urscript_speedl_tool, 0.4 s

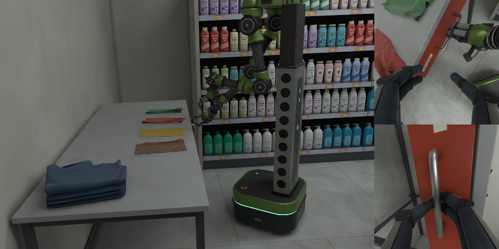R 10 741 2440, -96 26 -7, -26 -97 -2, 0, tips 0 -4 142, 12 2 144, -12 1 145. L 100 595 2296, -52 84 17, 80 41 44, 54, tips 0 36 145, 12 -35 147, -12 -35 146. Base. Camera 1452, -1 30 95, 100 4 0

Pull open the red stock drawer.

speedl(in_tool([0.001, -0.005, -0.010, 0.00, 0.00, 0.00]), a=5) # right
rq_move(255) # right
set_thumb([0.000, 0.000, 0.000]) # right
set_index([0.000, 0.000, 0.000]) # right
set_middle([0.000, 0.000, 0.000]) # right
speedl(in_tool([0.000, 0.000, 0.000, 0.00, 0.00, 0.00]), a=5) # left
rq_move(146) # left
set_thumb([0.000, 0.000, 0.000]) # left
set_index([0.000, 0.000, 0.000]) # left
set_middle([0.000, 0.000, 0.000]) # left
set_base([0.000, 0.000, 0.000])
